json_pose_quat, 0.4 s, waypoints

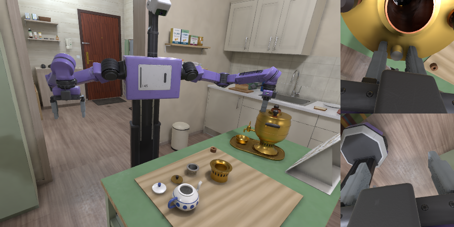R 320 -430 284, 0 0 -100, 0 -100 0, 94. L 370 631 269, 0 0 -100, 65 -76 0, 32. Base. Camera 1149 -284 578, -88 34 -34, 34 94 6
{"right": {"position": [0.320, -0.430, 0.284], "rotation": [0.000, 1.000, 0.000, 0.000], "gripper": 0.094}, "left": {"position": [0.370, 0.631, 0.269], "rotation": [0.000, 0.938, 0.346, 0.002], "gripper": 0.032}, "base": [0.000, 0.000, 0.000]}

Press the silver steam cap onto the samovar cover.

{"right": {"position": [0.320, -0.430, 0.283]}, "left": {"position": [0.370, 0.631, 0.278]}}
